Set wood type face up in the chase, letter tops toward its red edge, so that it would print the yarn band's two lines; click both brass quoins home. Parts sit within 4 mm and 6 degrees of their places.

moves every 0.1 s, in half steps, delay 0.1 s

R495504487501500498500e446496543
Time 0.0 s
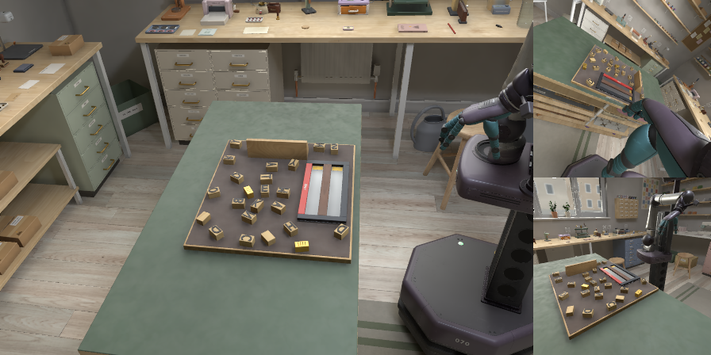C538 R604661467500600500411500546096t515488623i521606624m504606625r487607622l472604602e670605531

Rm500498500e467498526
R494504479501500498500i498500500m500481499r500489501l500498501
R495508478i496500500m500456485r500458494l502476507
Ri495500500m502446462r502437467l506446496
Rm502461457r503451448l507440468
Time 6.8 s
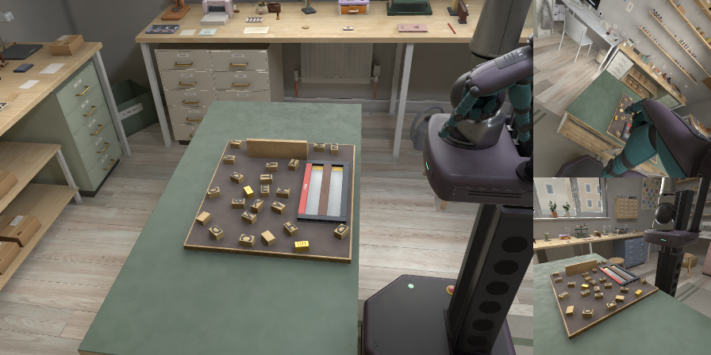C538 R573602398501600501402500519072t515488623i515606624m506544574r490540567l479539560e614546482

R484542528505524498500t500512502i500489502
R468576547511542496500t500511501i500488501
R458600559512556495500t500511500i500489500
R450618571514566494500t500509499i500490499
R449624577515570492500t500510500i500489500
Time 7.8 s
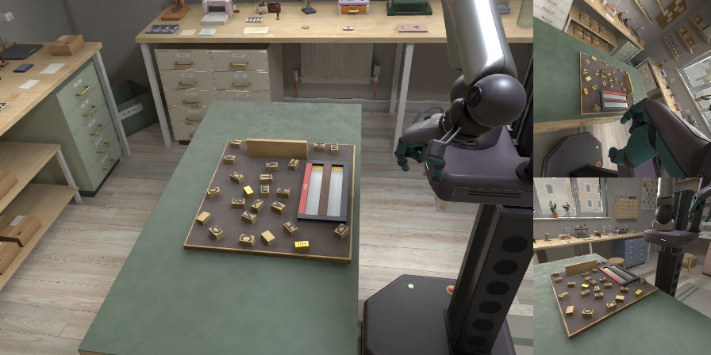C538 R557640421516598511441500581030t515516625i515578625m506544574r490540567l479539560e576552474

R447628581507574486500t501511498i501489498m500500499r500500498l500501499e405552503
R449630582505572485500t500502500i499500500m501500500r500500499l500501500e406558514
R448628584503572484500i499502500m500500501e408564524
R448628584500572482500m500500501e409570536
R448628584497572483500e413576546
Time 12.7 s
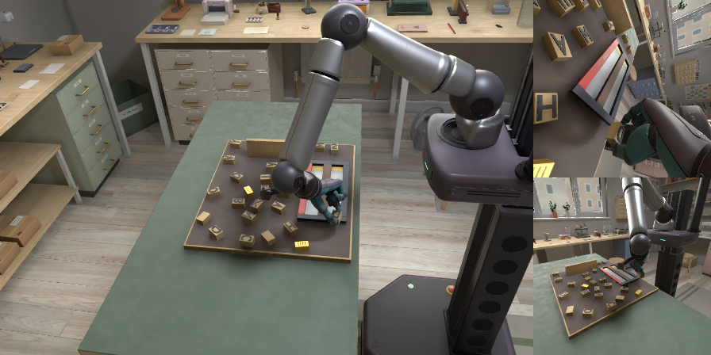C538 R526706466547586481534503594017t515525624i515571625m506544564r490541557l478541551e531591490

R469500532493392501500r499501499l500501500e517470479
R471500532494392499500e521464488
R473502532494392499500e524462496
R475502532495392497500e527460504
R475502532495394496500e531458513
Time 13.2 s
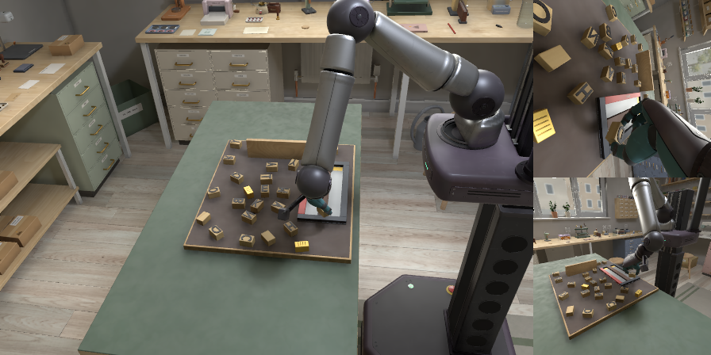C538 R519706475547586519449508586018t515525624i515571625m506545563r490542556l478542551e534586486

R478500532495400496500e532460520
R482502529495410496500e531464524
R486506524497428496500e523474522
R491512518499448497500e512488517
R496522509498470499500
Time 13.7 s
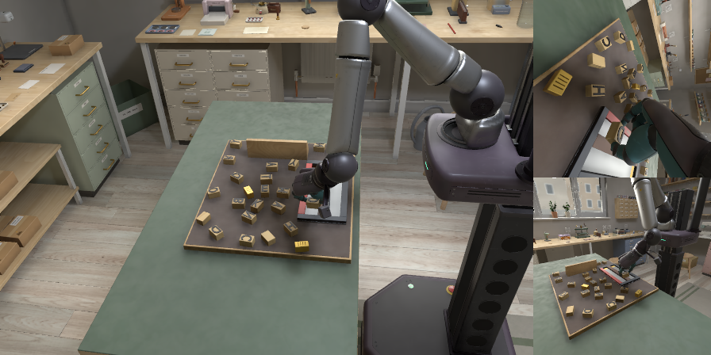C538 R513706482526586544406513531018t515525624i515571625m506545563r490542556l478542551e540578490

R497526505
R501524503
hold
R502506501
hold
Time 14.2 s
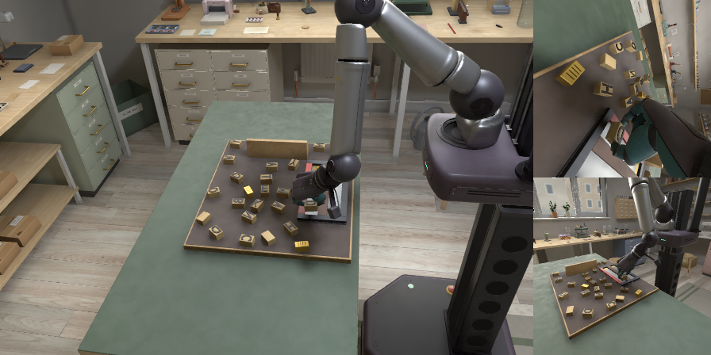C538 R511711483521586547403514518018t515525624i515571625m506545563r490542556l478542551e538581491

hold
R504508502502500501500
R504512500
R501512498502502501500
R498508499501502503500
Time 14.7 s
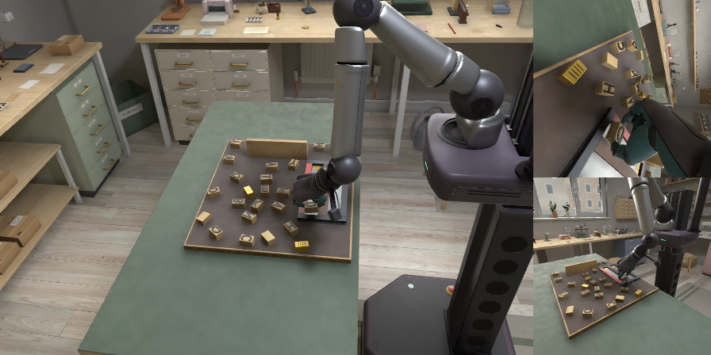C538 R512712483521586547403514518018t515525624i515571625m506545563r490542556l478542551e537582491

R498508499501502507500
R504512497502500514500
R509514495504500520500
R512514495504498524500
hold
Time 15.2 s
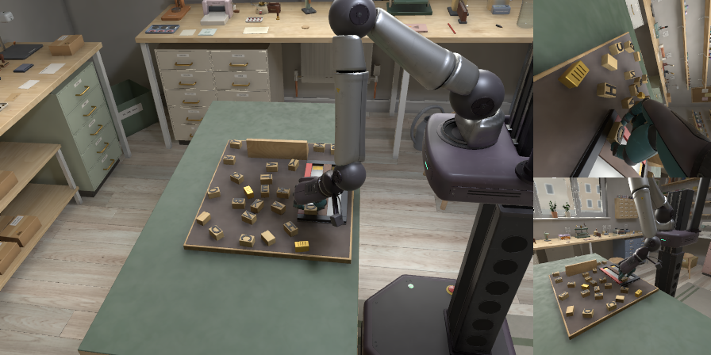C538 R511714483514586549402505519018t515525624i515571625m506545563r490542556l478542551e535585488

hold
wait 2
Rt502510498i501489498r500501500
Rt501503499i501496499r500501500
Rt500499500i500501500r500499500
Rt500497500i500503500r500499500
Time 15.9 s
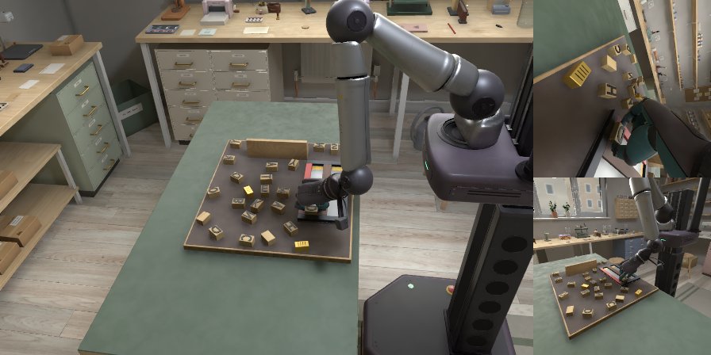C538 R512714482509586549402499518019t514524624i515571625m506545563r490543556l478542551e533587486

Rt500496500i500504500
hold
hold
Rt501499500
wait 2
R503500504t501499500i500502500
R503482504
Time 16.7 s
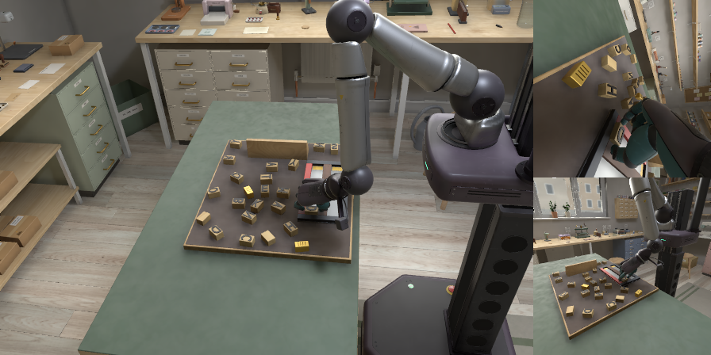C538 R512715482509587549402499518024t514520624i514575625m506545563r490542556l478542551e533587486

R500464504502504501500t502497500i501503500m500499503r500499502l500499501
R488458512502516501500t501498500i501500500m500499506r500497503l501498505
R472468522504534500500i500499500m500499507r500499506l500499503
R448484539505558498500m500500506r500500504l501498503e498504513
R429494554509578495500m500500505r500500503l501498503e480530517
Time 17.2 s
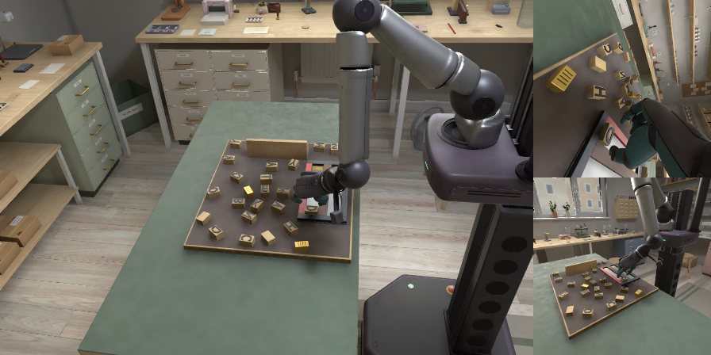C538 R510709484513586550404499526027t515518624i515577625m506543569r490540560l478540555e537582487

R418500567510592494500r500500502e468554524
R414502572509600491500r500500502e460572527
R415502574507602490500r500500502l500500501e456588527
R415502574507602490500r500500502l500500501e454606526
R420502572505596489500
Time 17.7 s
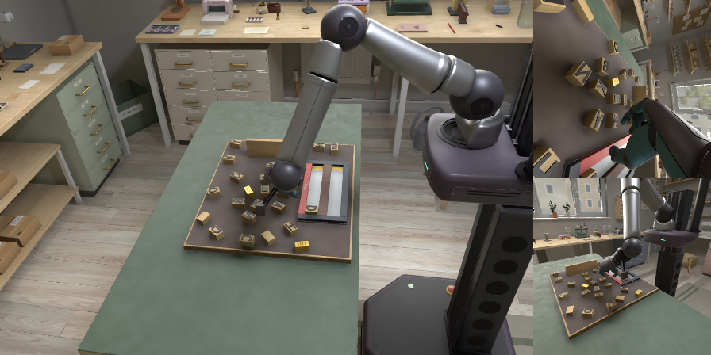C538 R496708495543582538434499576027t515518624i515576625m506543574r490540564l479538558e530594492

R427504567503586490500l500501501
R442504554501568494500
R458506540502550496500
R478512523501528498500
R491516509
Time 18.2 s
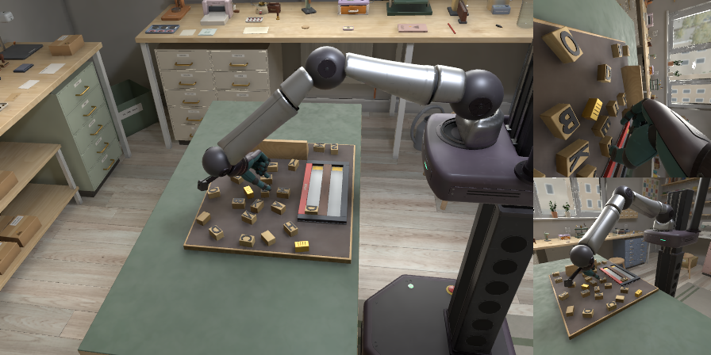C538 R480708509564577502497500600027t515518624i515576625m506543574r490540566l478539559e522618495

hold
R502506501
hold
hold
R500508500
R496514498
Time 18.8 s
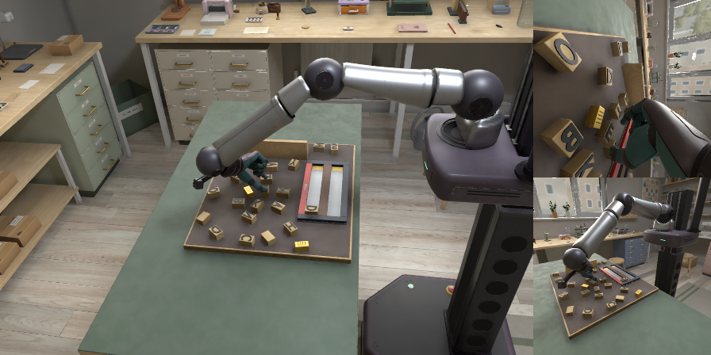C538 R479710509565576499502499600027t515518624i515576625m506543574r490540566l478539559e522623494

R496522498
R498526499
R502524501
R502522501t500504500i500495500
R502514501499500502500
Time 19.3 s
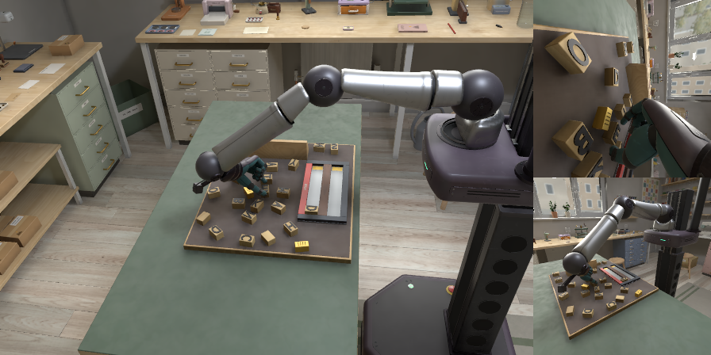C538 R478714509565576499502499600027t515518624i515576625m506543574r490540566l478539559e521627493

R502508501i500495500
Rt500503500i500495500
Ri500495500
Rt500499500i501499500
Rt500505499i501494498m500500499r500500499
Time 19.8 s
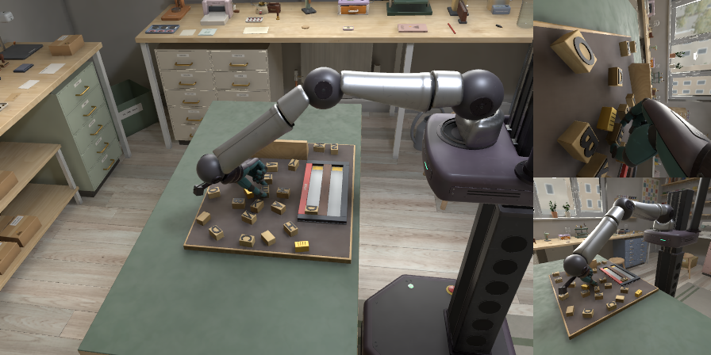C538 R478716509564577499502500600020t515522624i515570626m506543574r490540566l478539559e521628493

Rt501511498i502489497m500500497r500500497l501500497
Rt501514497i501487497
Rt501514497m500500497r500500497
R502498501t501514497m500500497r500500497l501501498
R502476501i502487497m500500497l501501498
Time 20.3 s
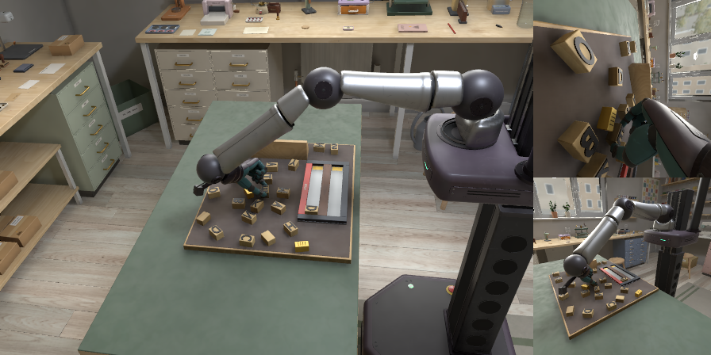C538 R478716509564577499502500600018t515523624i515569625m507544570r490540562l479539556e521628493

R504454500500502500500m500500497r500500497l500501498
R514444498500516500500e508460520
R528454493497534501500m500500497r500501497l500500498
R546472487495558502500
R561488481493578501500m500500497l500501498
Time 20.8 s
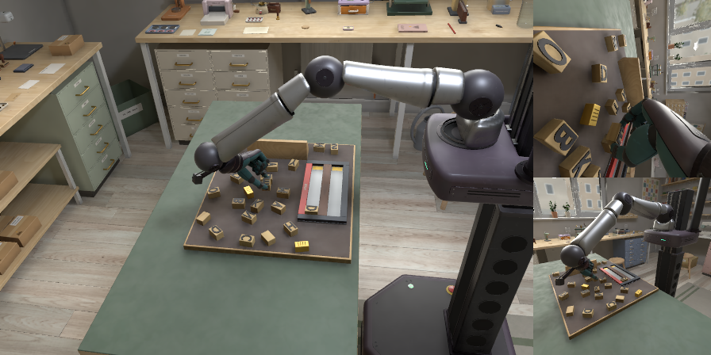C538 R480707508563577491514500599018t515523624i516569625m507544565r490540558l479540553e522622495

R574498476492594503500
R579500474492602503500m500501498r500501499e534470599
R582500473491604505500e549454613
R586500471493604505500e565442618
R586500469495606506500m500501500r499501499
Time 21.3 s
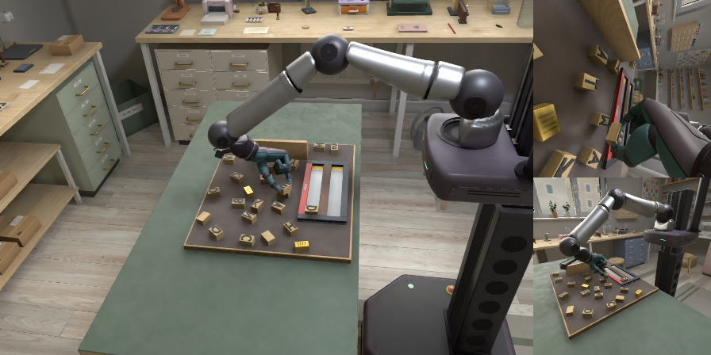C538 R495707501538577449574507566019t515523624i516569625m507545562r490541557l478541551e528616513

R586498466495604506500
R581498466495600506500
R574500467497590505500
R560506473498572504500
R545512482500552504500e547458523
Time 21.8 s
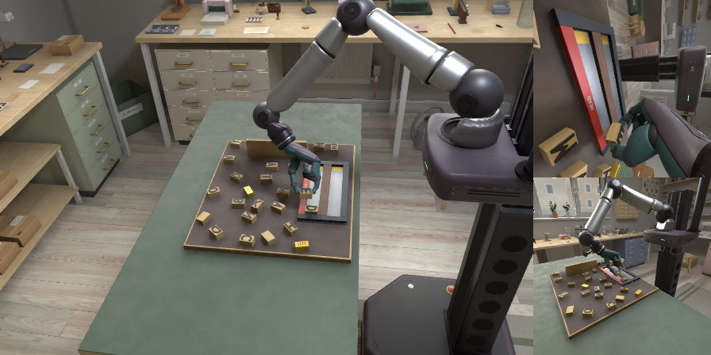C538 R510706493491576436599512500019t515523624i516569625m507545563r490542556l478541551e546600534

R525522490499530502500e522482511
R513528495e502500501
R505524498
R503516499
hold
